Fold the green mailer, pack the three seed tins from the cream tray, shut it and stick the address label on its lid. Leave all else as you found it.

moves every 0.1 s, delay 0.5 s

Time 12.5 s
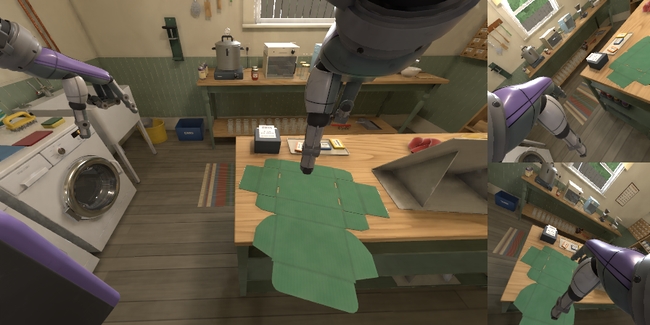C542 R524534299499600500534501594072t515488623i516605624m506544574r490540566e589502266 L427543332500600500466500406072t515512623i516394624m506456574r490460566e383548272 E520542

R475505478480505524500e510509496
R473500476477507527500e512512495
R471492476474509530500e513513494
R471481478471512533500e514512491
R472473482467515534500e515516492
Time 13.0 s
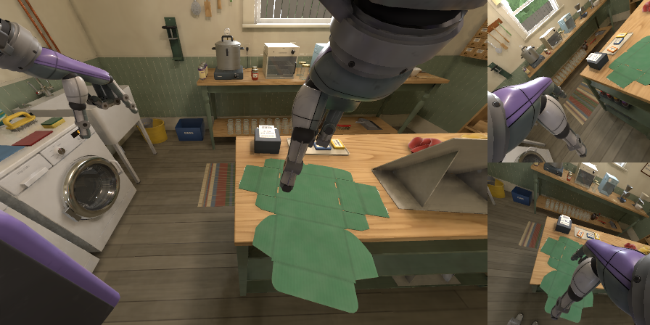C542 R516539293477596482532525591072t515488623i516605624m506544574r490540566e592504265 L427544332500600500466500406072t515512623i516394624m506456574r490460566e383548272 E520542

R474460489464519536500e513514491
R481454500460521536500e515517490
R490447514457523536500e515518489
R501445529453526537500e515518487
R513449543451527536500e515518486
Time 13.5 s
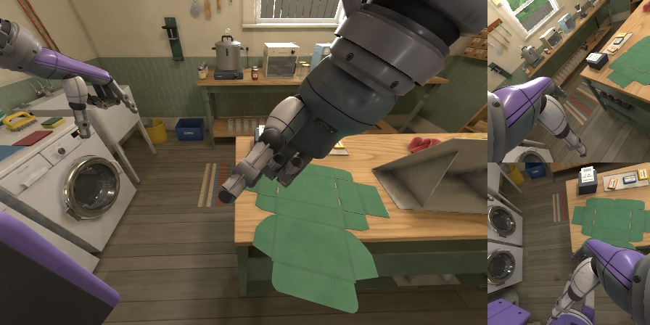C542 R499535279430555454517575564071t515488623i516606624m506544574r490540566e598510262 L427544332500600500466500406072t515512623i516394624m506456574r490460566e383548272 E520542

R526459556449527535500e514518486
R539472566447528535500e513517485
R551489572445529534500e513516483
R560509571445528533500e512517483
R565528565445527532500
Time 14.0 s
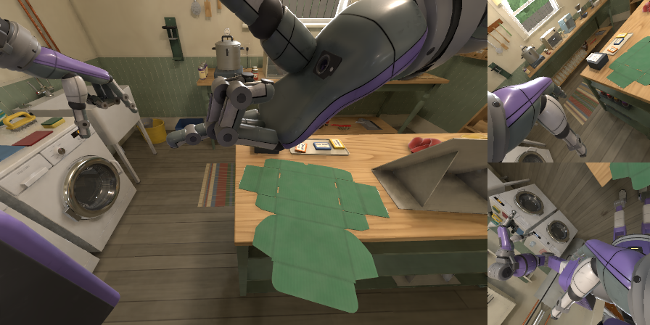C542 R490505283407467485467594495071t515488623i516606624m506544574r490540566e606518257 L427543332500600500466500406072t515512623i516394624m506456574r490460566e383548272 E520542

R569547558443528532500
R566561542446527529500e509514483
R564573528446526528500e508514483
R559580512448526526500
R553581497451525523500
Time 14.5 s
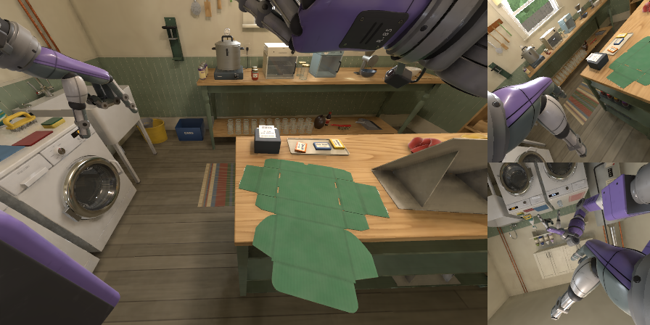C542 R519495327463459583407514466071t515488623i516606624m506544574r490540566e614528246 L427543332500600500466500406072t515512623i516394624m506456574r490460566e383548272 E520542

R544577485455523518500
R535569476459521514500e504508489
R527561469463518511500e503509490
R522553465466516510500e503507490
R517542465470513508500e502504492
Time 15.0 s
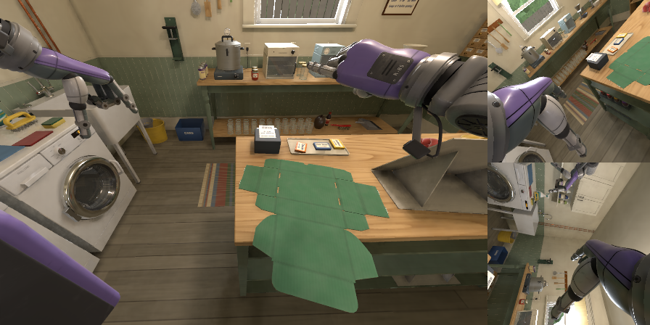C542 R551530344507539592412460524071t515488623i516606624m506544574r490540566e617533239 L427544332500600500466500406072t515512623i516394624m506456574r490460566e383548272 E520542

R512535466474511506500
R508526469478509505500
R506521473481508504500
R505514480486505503500
R503509486490503502500
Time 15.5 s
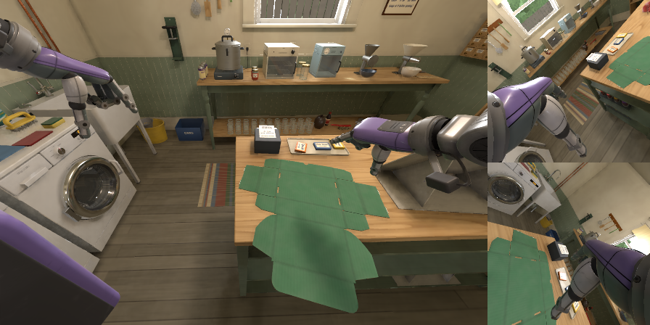C542 R571572326512595528443483581071t515488623i516606624m506544574r490540566e620538231 L427543332500600500466500406072t515512623i516394624m506456574r490460566e383548272 E520542

R501504492494502501500
hold
hold
hold
hold
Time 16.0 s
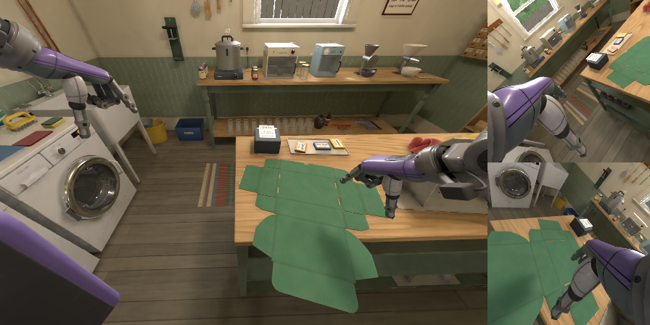C542 R575583311506600494456508589071t515488623i516606624m506544574r490540566e621538228 L427543332500600500466500406072t515512623i516394624m506456574r490460566e383548272 E520542

hold
Le503504504
Le506509509
R500501500 Le507510510
Le508510511
Le509511511
Le510512512
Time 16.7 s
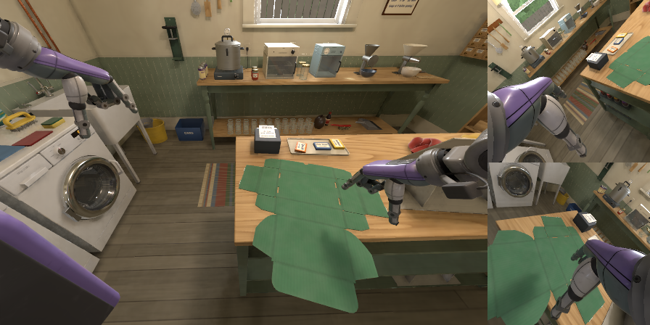C542 R575584308505599489457512589071t515488623i516606624m506544574r490540566e621538228 L427543332500600500466500406072t515512623i516394624m506456574r490460566e383548272 E520542

R503502503t500504501i500496501 L508506502500502500500t500496501i500504501
R509508509t500510501i500491501 L528520507499507501500t500490501i500509501e496495496
R514513514t500511501i500489501 L544530511499511502500t500489501i500511501e491484493
R517515516t500512500i499487497 L550535513499512501500t500488500i500513497
R516514516t500510495i499487489 L548533512499511500500t500490495i499513489
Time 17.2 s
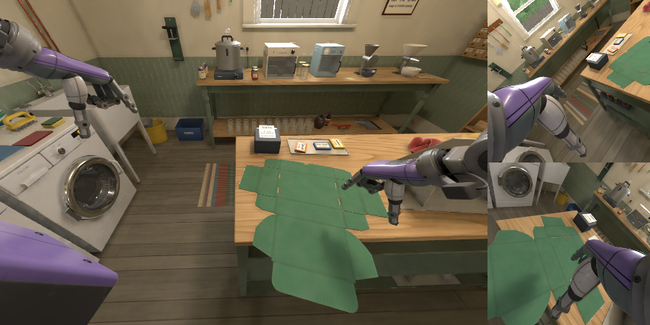C542 R575585308505599489457512589071t515488623i516606624m506544574r490540566e621538228 L427544332500600500466500406072t515512623i516394624m506456574r490460566e387554277 E520542

R511510512t500512488i501486483 L537525509499509500500t500488488i500514483
R508507508t501512483i501492487 L526519507499507500500t500488483i500508487
R508506507t500506489i501496492 L523517506500505499500t500494489i501504492
R508508509t500503494i500500499 L528518508500506499500t500497494i500500499
R511511513t499502500i500498500 L538526510499509500500t499498500i500502500
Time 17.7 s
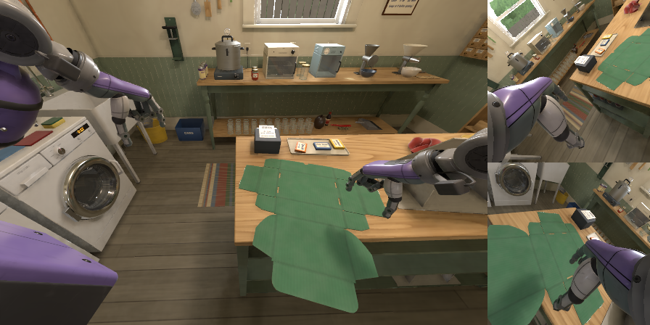C542 R580589314505599489457513589053t515500624i515593625m506544574r490540566e620540231 L444555337498600498453498412053t515500624i516407625m506457574r490460566e386550278 E520542

R515513516t500502498i500499500 L547532512499511501500t500499499i500500499
R517514516t500502500i500498499 L550534513499512501500t500497500i500503499
R517515516501500500500t500504499i500496498m500500497r500500497 L550535513499512501500t501495499i501504499m500500497r500500497
R516514516t500500499i500501500m501500500r500500501 L549535512499512501500t501500498i500499500m500500501r500500501
R516515516m500500501r500500501 L550536512500512501500m500500501r500500501
